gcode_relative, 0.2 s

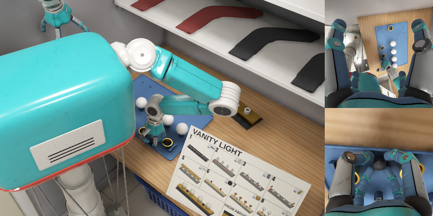R 52 -352 20, 1 6 -100, 94 -35 -1, 29, tips 0 -21 123, 21 0 123, 0 21 123, -21 0 123. L 271 -141 510, 32 -19 -93, 78 -50 37, 126, tips 0 73 123, 73 0 123, 0 -73 123, -73 0 123. Base. Camera -698 70 1157, 58 -36 -73, -51 -86 2

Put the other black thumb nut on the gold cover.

T1 G91 G1 X0.0 Y0.0 Z0.0 A0.0 B0.0 C0.0 S23.8
T1 M100 (thumb) 0.0 4.8 -0.1
T1 M100 (index) -4.3 0.0 -0.1
T1 M100 (middle) 0.0 -5.3 -0.1
T1 M100 (ring) 5.3 0.0 -0.1
